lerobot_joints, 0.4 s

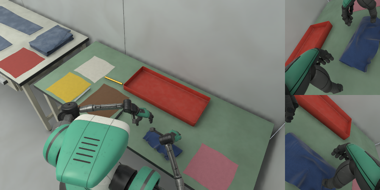R joints 25 36 -32 123 15 -89 47, 477 -164 66, 1 0 -100, 99 -11 1, 74, tips 15 3 124, 21 91 125, 4 91 125, -13 92 121, -28 93 108. L joints 65 41 -69 105 58 -59 17, 509 41 77, -1 -1 -100, -72 70 0, 74, tips 15 -2 125, 21 -91 126, 4 -91 125, -12 -92 122, -27 -92 108. Torso joints 253. Base. Camera -202 -317 1274, 58 31 -76, 49 -87 3
{"right_j1.pos": 25.3, "right_j2.pos": 35.9, "right_j3.pos": -31.5, "right_j4.pos": 122.8, "right_j5.pos": 15.0, "right_j6.pos": -89.4, "right_j7.pos": 47.3, "right_grip.pos": 77, "right_thumb_x.pos": 15.1, "right_thumb_y.pos": 2.7, "right_thumb_z.pos": 124.1, "right_index_x.pos": 20.9, "right_index_y.pos": 91.4, "right_index_z.pos": 125.2, "right_middle_x.pos": 3.5, "right_middle_y.pos": 91.2, "right_middle_z.pos": 125.3, "right_ring_x.pos": -12.8, "right_ring_y.pos": 91.5, "right_ring_z.pos": 121.5, "right_little_x.pos": -27.9, "right_little_y.pos": 93.5, "right_little_z.pos": 107.6, "left_j1.pos": 64.9, "left_j2.pos": 40.9, "left_j3.pos": -69.1, "left_j4.pos": 104.7, "left_j5.pos": 57.6, "left_j6.pos": -58.8, "left_j7.pos": 16.6, "left_grip.pos": 77, "left_thumb_x.pos": 14.8, "left_thumb_y.pos": -2.1, "left_thumb_z.pos": 124.7, "left_index_x.pos": 21.2, "left_index_y.pos": -91.2, "left_index_z.pos": 125.6, "left_middle_x.pos": 3.8, "left_middle_y.pos": -91.2, "left_middle_z.pos": 125.4, "left_ring_x.pos": -12.4, "left_ring_y.pos": -92.2, "left_ring_z.pos": 121.7, "left_little_x.pos": -27.1, "left_little_y.pos": -91.9, "left_little_z.pos": 108.2, "t1.pos": 253.3, "forward.pos": 0.0, "left.pos": 0.0, "turn_left.pos": 0.0}

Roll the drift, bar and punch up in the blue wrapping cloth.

{"right_j1.pos": 19.6, "right_j2.pos": 44.5, "right_j3.pos": -24.9, "right_j4.pos": 124.6, "right_j5.pos": 22.3, "right_j6.pos": -82.4, "right_j7.pos": 44.1, "right_grip.pos": 77, "right_thumb_x.pos": 15.1, "right_thumb_y.pos": 2.5, "right_thumb_z.pos": 124.1, "right_index_x.pos": 20.8, "right_index_y.pos": 91.6, "right_index_z.pos": 125.2, "right_middle_x.pos": 3.6, "right_middle_y.pos": 91.4, "right_middle_z.pos": 125.3, "right_ring_x.pos": -12.8, "right_ring_y.pos": 91.6, "right_ring_z.pos": 121.5, "right_little_x.pos": -27.8, "right_little_y.pos": 93.5, "right_little_z.pos": 107.6, "left_j1.pos": 64.1, "left_j2.pos": 32.3, "left_j3.pos": -72.1, "left_j4.pos": 103.7, "left_j5.pos": 40.1, "left_j6.pos": -66.3, "left_j7.pos": 42.2, "left_grip.pos": 77, "left_thumb_x.pos": 14.9, "left_thumb_y.pos": -1.9, "left_thumb_z.pos": 124.7, "left_index_x.pos": 21.3, "left_index_y.pos": -90.9, "left_index_z.pos": 125.5, "left_middle_x.pos": 3.7, "left_middle_y.pos": -91.2, "left_middle_z.pos": 125.4, "left_ring_x.pos": -12.5, "left_ring_y.pos": -92.7, "left_ring_z.pos": 121.8, "left_little_x.pos": -27.4, "left_little_y.pos": -93.5, "left_little_z.pos": 108.1, "t1.pos": 252.8, "forward.pos": 0.0, "left.pos": 0.0, "turn_left.pos": 0.0}
